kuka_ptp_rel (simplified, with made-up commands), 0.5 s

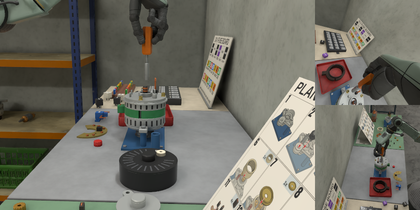R joints 22 18 108 17 -92 -23, 627 -140 297, 0 0 -100, 99 12 0, 18, tips 18 38 148, 31 76 150, 8 74 149, -13 52 68. Torso joints 817. Base. Camera 238 -950 323, 45 86 -25, 89 -46 2

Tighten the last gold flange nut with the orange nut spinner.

PTP_REL {A1 -2.83, A2 -3.02, A3 1.47, A4 -6.40, A5 3.51, A6 8.91}
GRIP(3.8)
SET_index({index_x -0.7, index_y -1.1, index_z -0.9})
